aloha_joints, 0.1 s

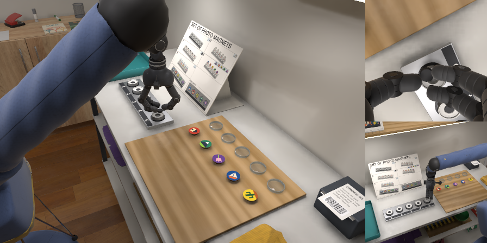R joints 133 17 -116 109 -66 34 30, 673 15 70, 0 0 -100, -86 50 -1, 9, tips 0 -17 159, 15 16 161, -15 12 159. Torso joints 372. Base. Camera 338 -868 672, 36 74 -57, 90 -44 0
[2.316, 0.302, -2.017, 1.901, -1.154, 0.596, 0.520, 0.06, 0.000, -0.017, 0.159, 0.015, 0.016, 0.161, -0.015, 0.012, 0.159, 0.372, 0.000, 0.000, 0.000]

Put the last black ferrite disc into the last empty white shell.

[2.290, 0.271, -2.004, 1.888, -1.138, 0.576, 0.551, 0.00, 0.000, -0.015, 0.157, 0.015, 0.012, 0.159, -0.015, 0.011, 0.158, 0.373, 0.000, 0.000, 0.000]
